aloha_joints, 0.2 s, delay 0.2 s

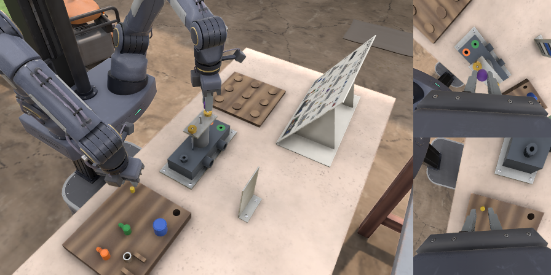R joints -3 23 -14 96 -1 65 61, 444 -256 83, -9 24 -97, 94 34 0, 27. L joints -29 40 0 66 -18 84 -103, 516 25 191, 0 0 -100, 71 -70 0, 22. Torso joints 436. Base. Camera 890 -570 806, -36 57 -73, 84 54 1
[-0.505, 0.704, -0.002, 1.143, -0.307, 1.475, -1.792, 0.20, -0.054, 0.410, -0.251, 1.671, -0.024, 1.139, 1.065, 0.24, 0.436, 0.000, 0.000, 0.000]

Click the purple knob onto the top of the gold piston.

[-0.549, 0.741, 0.010, 1.128, -0.303, 1.468, -1.735, 0.09, -0.054, 0.410, -0.251, 1.671, -0.023, 1.139, 1.064, 0.24, 0.436, 0.000, 0.000, 0.000]
